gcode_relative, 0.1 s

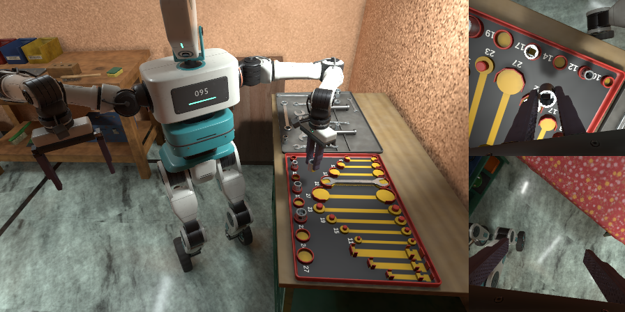R 299 -411 258, 0 0 -100, 0 -100 0, 128. L 412 297 97, 0 0 -100, -100 0 0, 29. Base. Camera 1028 -267 787, -72 30 -63, 43 90 -5

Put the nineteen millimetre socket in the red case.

T2 G91 G1 X15.2 Y-22.0 Z-1.5 A0.0 B0.0 C0.0 S0.0
